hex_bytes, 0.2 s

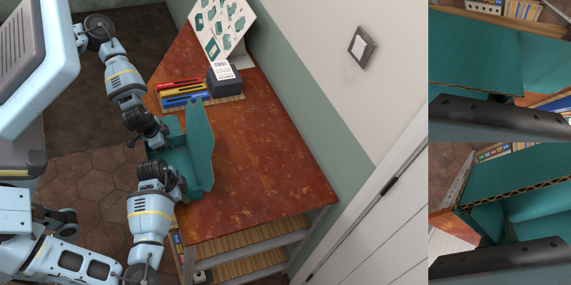R -12 1091 608, 44 89 14, -24 -3 97, 19. L -76 1101 819, 49 86 14, -24 -2 97, 3. Base. Camera 1120, 6 79 61, 100 -8 0

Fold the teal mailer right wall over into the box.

7FC7F58018067F8803FCF800800800800800800FFF800800800
